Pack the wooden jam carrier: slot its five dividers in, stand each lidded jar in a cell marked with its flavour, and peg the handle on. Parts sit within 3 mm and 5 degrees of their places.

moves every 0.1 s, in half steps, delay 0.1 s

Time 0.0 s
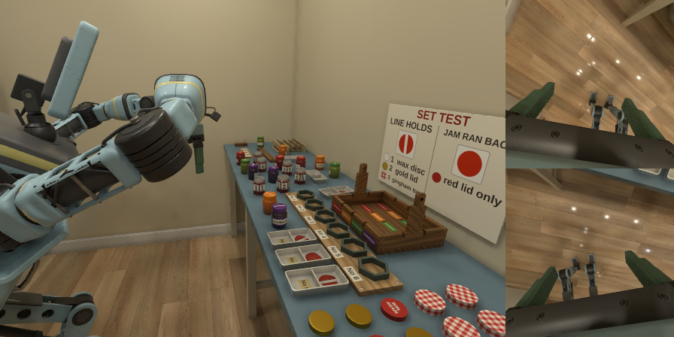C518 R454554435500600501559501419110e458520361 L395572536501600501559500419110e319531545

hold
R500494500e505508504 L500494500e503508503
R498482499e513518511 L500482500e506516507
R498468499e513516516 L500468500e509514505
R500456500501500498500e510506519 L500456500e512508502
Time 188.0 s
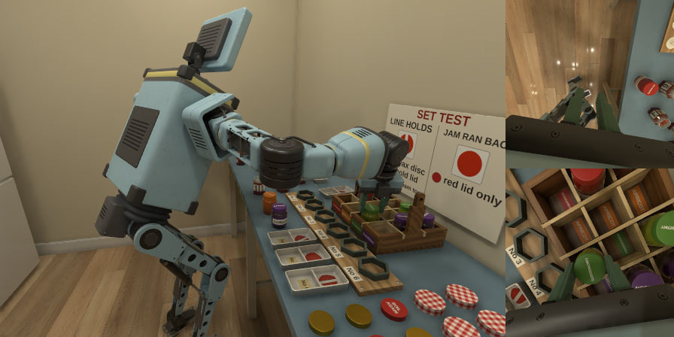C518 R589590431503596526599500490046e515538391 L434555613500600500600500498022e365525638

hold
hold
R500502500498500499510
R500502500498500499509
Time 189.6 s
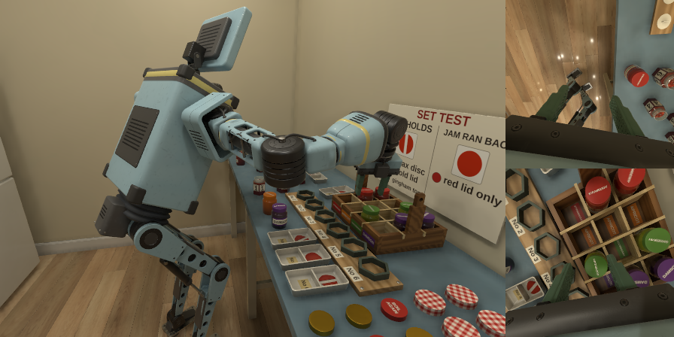C518 R587574436501597526600500496055e516537392 L453562612498599490599500486068e380528642

R461466592497468501500 L605540493484520503500
R460468594497466501500 L605542493484518503500
R461468592497468501500 L596548494487518501500
R459466591498468499500 L581556496489516502500
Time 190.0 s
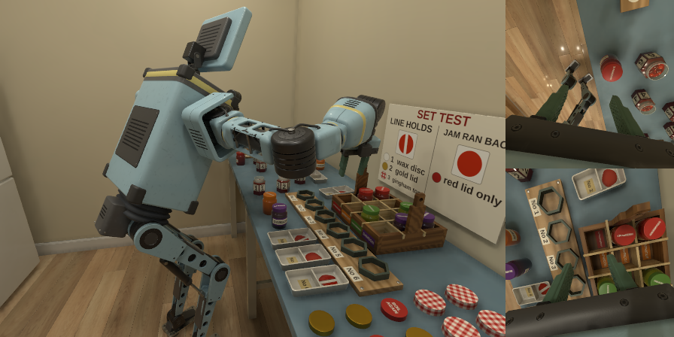C518 R578567456496597523598500520055e522533395 L475571610494598479596500472068e403534643

R459468591498468499500 L548556499493510502500e545522489
R460468594498468499500 L520550499e515516495
R461468592498468499500 L504530501
R463470586500470500500
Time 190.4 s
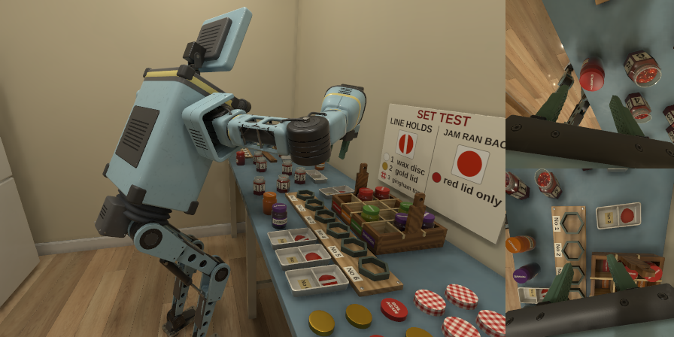C518 R570560476492598519591499542055e532528402 L484582610491596475594500466068e414539640

R470476568500476500500
R480484546500484500500
R489492524500492500500
hold
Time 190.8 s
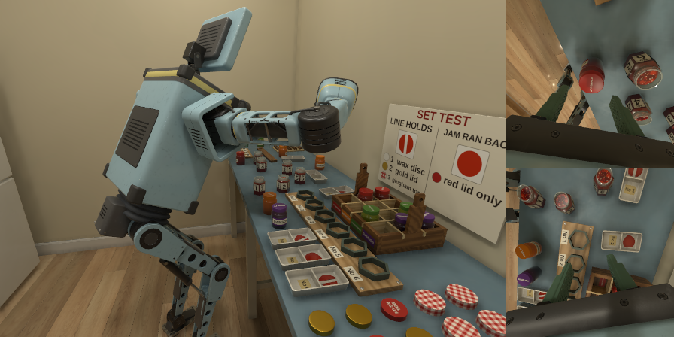C518 R564555489489598517583499556055e540523411 L484583610491597476594500466068e414540640

hold
hold
L500516500
L501532498
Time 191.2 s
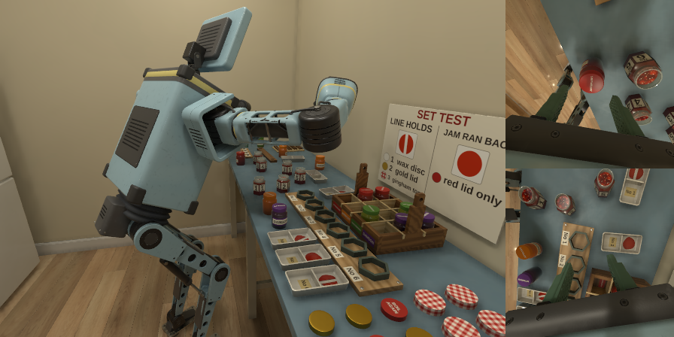C518 R564555489489598517583499556055e541523412 L484583610491597476594500466068e414540640

L501542498
L501540498
L499536497
L500528500
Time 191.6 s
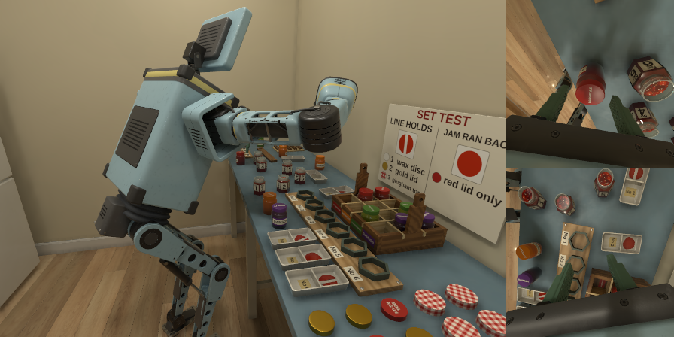C518 R564555489489598517583499556055e541523412 L484592609491597476594500466068e413544640

L500516500
hold
L500500500
hold
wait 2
